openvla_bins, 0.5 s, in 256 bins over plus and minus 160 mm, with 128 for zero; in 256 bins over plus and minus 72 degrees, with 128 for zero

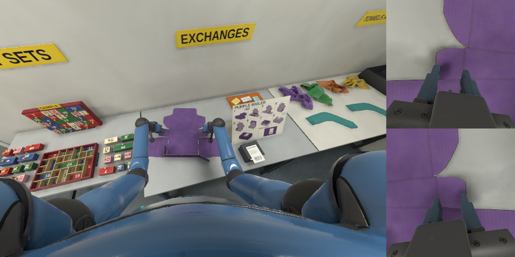R 92 22 956, -24 21 95, 97 5 24, 35. L -241 21 956, 24 21 95, 97 -5 -24, 40. Base. Camera 872, 0 -55 -84

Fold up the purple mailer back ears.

128 137 140 127 109 133 72 129 138 140 128 147 124 68 128 128 128
